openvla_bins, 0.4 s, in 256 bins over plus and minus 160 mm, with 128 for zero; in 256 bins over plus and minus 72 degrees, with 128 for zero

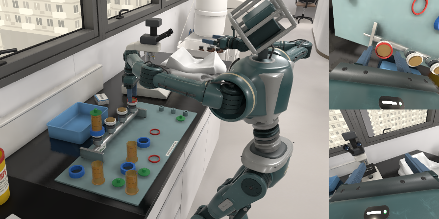R 259 -409 1860, -81 -28 51, 58 -36 73, 110. L -161 -63 1604, -2 89 46, -23 45 -87, 62. Base. Camera 1662, 3 -89 -45

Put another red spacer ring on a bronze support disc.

128 128 128 128 128 128 255 153 134 103 128 128 128 155 128 128 128
